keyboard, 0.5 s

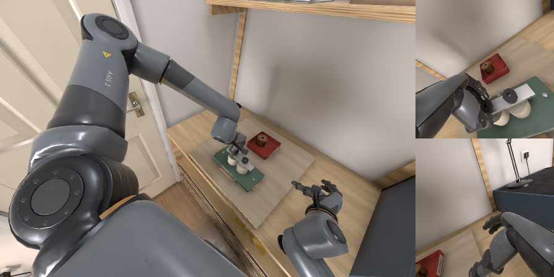R 363 470 212, 4 58 81, 100 0 -5, 85, tips 17 -4 124, 28 97 125, 6 97 124, -13 40 67. L 128 510 393, -1 100 -1, -64 -2 -76, 33, tips 16 -22 123, 26 -72 125, 6 -70 124, -13 -41 59. Base. Camera 640, 0 73 68, 100 0 0

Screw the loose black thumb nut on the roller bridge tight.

L> f1 w2 i1 q64 thumb 0 -1 0 index 0 1 0 middle 0 1 0 ring 0 0 4
